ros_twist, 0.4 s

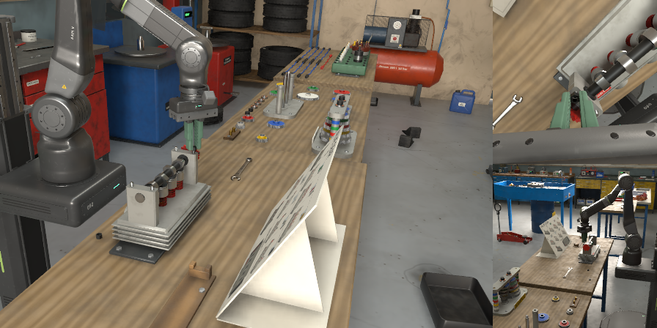R 432 12 988, 0 1 -100, -64 -77 -1, 12. Base. Camera 840 -980 1400, -24 89 -40, 96 28 5

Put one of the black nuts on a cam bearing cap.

twist: {linear: {x: -0.001, y: 0.000, z: -0.010}, angular: {x: -0.01, y: 0.00, z: 0.00}}
gripper: {position: 0.000}
cmd_vel: {linear: {x: 0.000, y: 0.000}, angular: {z: 0.000}}
